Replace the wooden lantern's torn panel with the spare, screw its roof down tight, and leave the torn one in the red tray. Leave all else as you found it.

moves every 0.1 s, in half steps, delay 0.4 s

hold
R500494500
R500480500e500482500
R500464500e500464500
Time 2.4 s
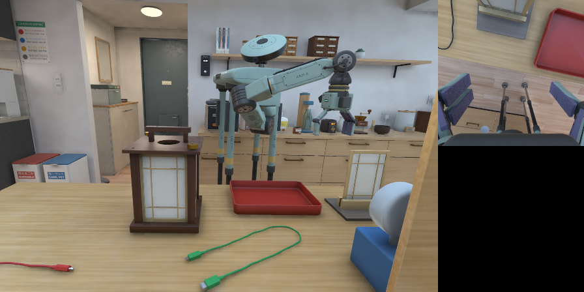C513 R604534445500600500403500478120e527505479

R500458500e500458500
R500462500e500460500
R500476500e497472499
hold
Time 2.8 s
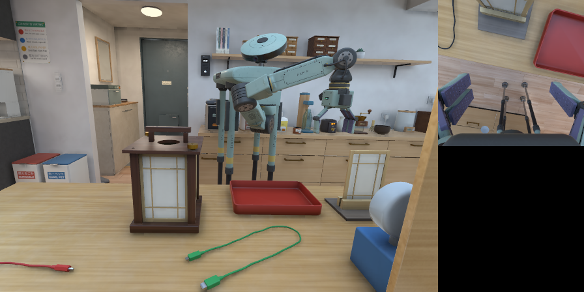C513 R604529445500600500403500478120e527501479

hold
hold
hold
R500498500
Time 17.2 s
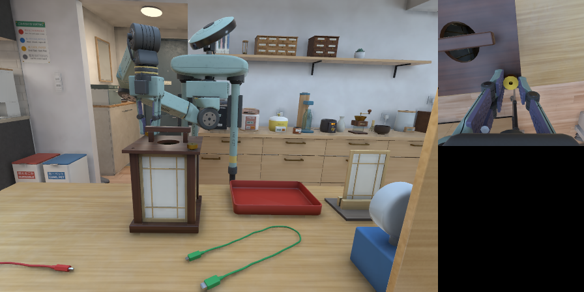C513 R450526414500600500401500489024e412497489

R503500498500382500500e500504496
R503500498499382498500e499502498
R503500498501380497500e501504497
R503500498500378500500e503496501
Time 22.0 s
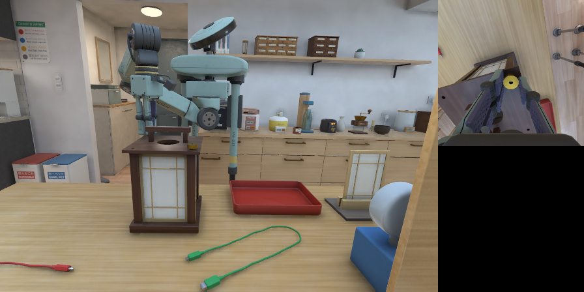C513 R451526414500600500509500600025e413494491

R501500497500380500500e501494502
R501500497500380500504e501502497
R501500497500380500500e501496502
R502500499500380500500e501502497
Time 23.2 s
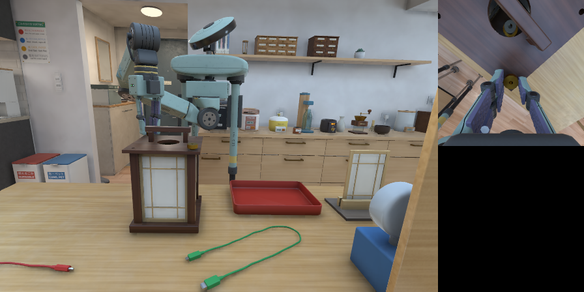C513 R450526414500600500446500416024e412497489

R504500500499382498500e501496502
R504502500500382500500e501502497
R504500500500380500500e501502497
R504500500502382499500e499504498
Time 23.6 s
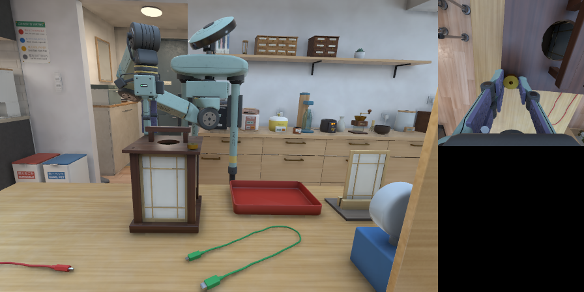C513 R450526414500600500533500406024e412497489

R503500501502382499500e498514492
R504500502500396500500e497514495
R504500502500420500510e500494504
R503500501502484499508
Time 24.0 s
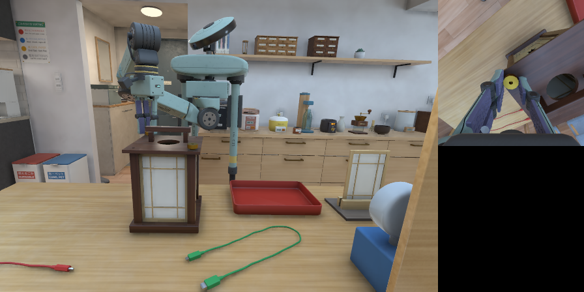C513 R450526413499600500594501466024e413498489

R502500499500550500500e505474513
R502500499499592498500
R500500500500612500500e509462520
R500500500500620500500e513456522
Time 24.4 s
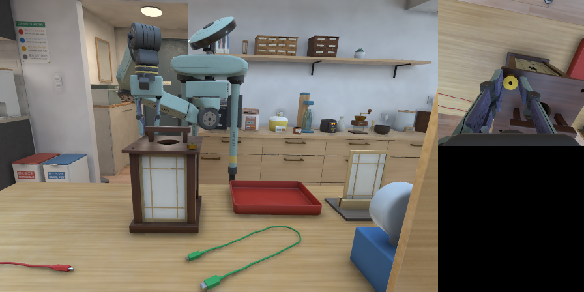C513 R451526414500600500599500516032e413498488

R500500500500622500500e508474514
R498500501500620500500
R497500499500616500500e498502501
R500498500500618500500
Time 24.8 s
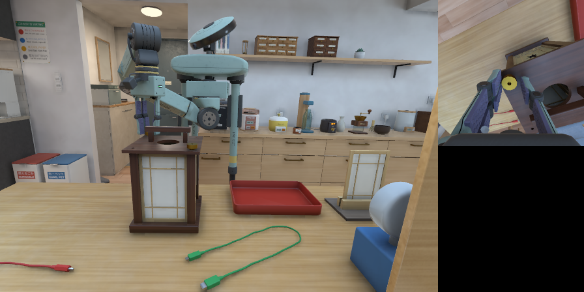C513 R451526414500600500582500443032e415490492

R500500500500620500500e499504498
R500500500500620500500e497506499
R499500498500618500500e498502501
R499500498500616500500e499504498
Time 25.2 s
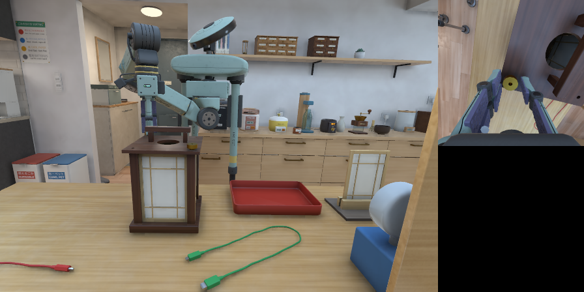C513 R451526414500600500517500402032e415489493

R500500500500618500500
R498500501500618500500e499498503
R499498503500620500500
R501502502500620500500e499504498
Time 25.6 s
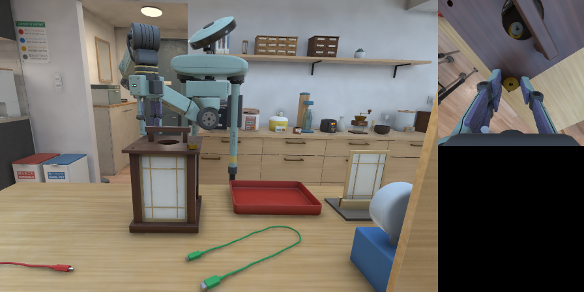C513 R451526413500600500426500433032e415489493

R500500500500620500500e499504498
R500500500500618500500e499502498
R500500500500620500500e499502498
R500500500500620500500e501498502
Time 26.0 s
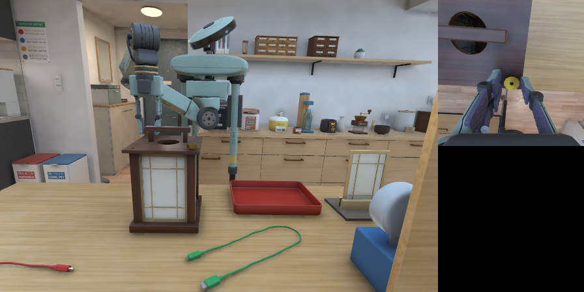C513 R451526414500600500401500516032e415488494

R500500500500618500500e499502498
R500500500500618500500
R502500499499614498500e499502498
R500500500500604500500
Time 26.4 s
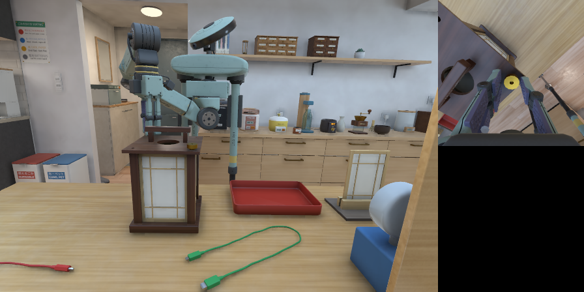C513 R451526414500600500450500587032e415488493

R500502500500586500500
R500500500500550500500
R501498502
R500500500500502500500
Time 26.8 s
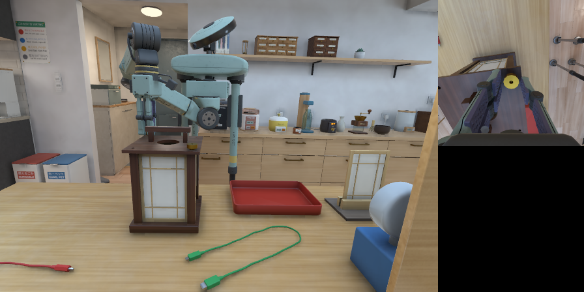C513 R451526414500600500531500595032e415488493

R500500500
R500500500500494500486
R500500500500466500500
R500500500500432500500
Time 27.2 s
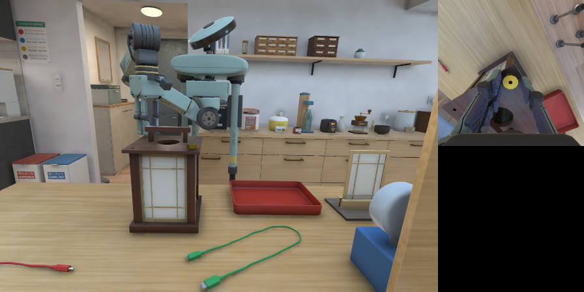C513 R451526414500600500552500586032e416486494

R502500499500404500500e489532485
R500500500500388500500
R500500500500382500493e490538483
R502500499500382500500
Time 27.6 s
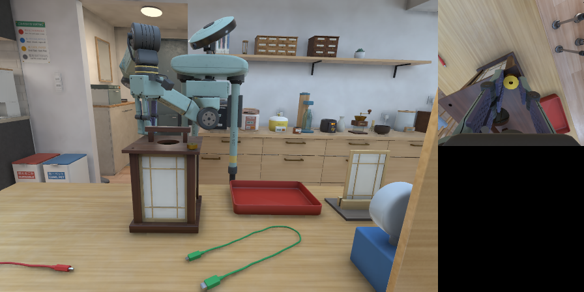C513 R451526414500600500529500596025e415489493

R502500499500380500500e498514492
R501500497502380499500e499504498
R501500497500380500504e501496502
R501500497499382498500e499502498
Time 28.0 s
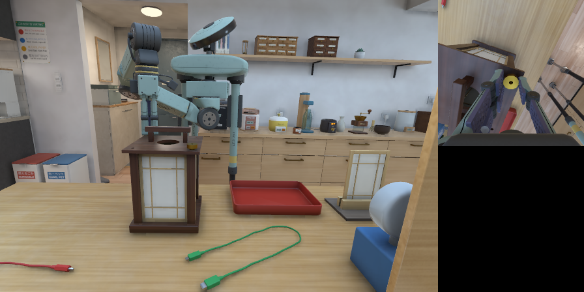C513 R451526414499600500446500584024e412497489

R503500498499382498500e500498500
R503500498500380500500e501502497
R503500498500382500500e502498499
R503500498499380498500e501502497
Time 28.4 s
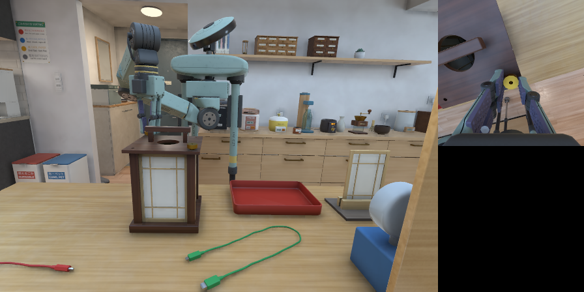C513 R450526414500600500401500511024e412497489

R503500498499380498500e501496502
R503502498500380500500e501502497
R503500498500380500500e502496499
R503500498499382498500e501500497
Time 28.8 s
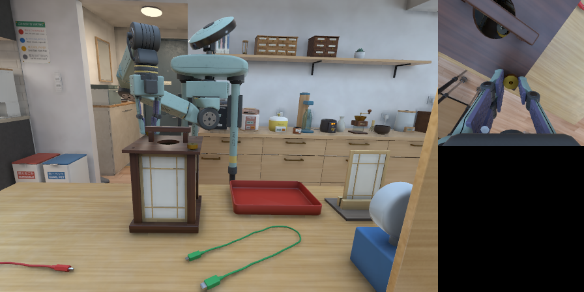C513 R450526414500600500429500429024e412497489

R503500498499380498500e499498503
R503500498500382500500e501502497
R503500498500382500500e501496502
R504500500499380498500e499502498
